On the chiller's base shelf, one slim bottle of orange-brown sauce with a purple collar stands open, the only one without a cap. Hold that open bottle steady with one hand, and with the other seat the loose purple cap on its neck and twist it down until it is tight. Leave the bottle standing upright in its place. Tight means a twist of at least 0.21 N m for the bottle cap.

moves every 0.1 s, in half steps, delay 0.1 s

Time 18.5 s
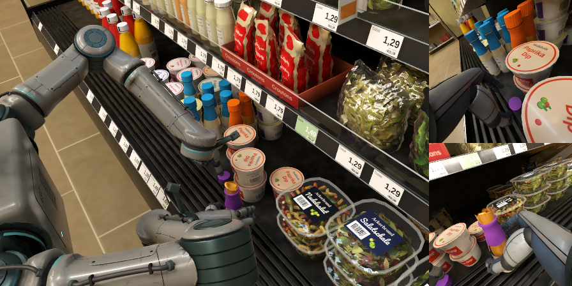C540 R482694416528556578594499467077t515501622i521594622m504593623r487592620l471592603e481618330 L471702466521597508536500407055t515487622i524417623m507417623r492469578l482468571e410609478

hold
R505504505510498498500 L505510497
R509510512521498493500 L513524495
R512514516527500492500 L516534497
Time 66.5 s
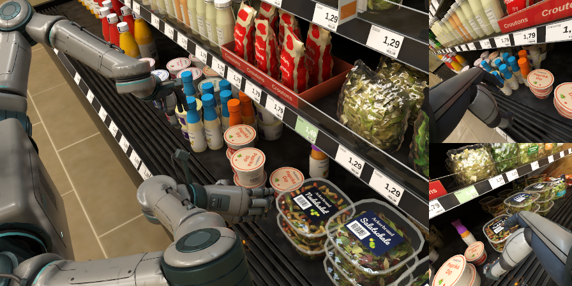C540 R492671410537559572589500455090t515495622i521599620m504601623r488602619l472599600e479606316 L454657467517598498487500401058t515489622i524416623m507416623r492468578l482468570e368590486

hold
hold
hold
hold
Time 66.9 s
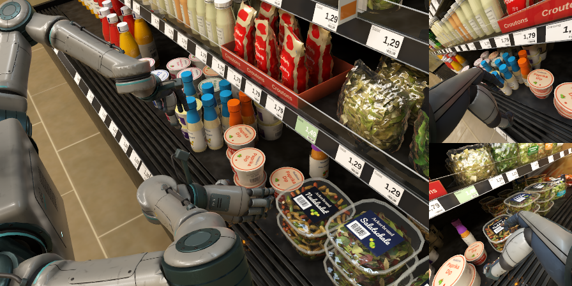C540 R492671410537559572589500455090t515495622i521599620m504601623r488602619l472599600e479606316 L454657467517598498487500401058t515489622i524416623m507416623r492468578l482468570e368590486

done
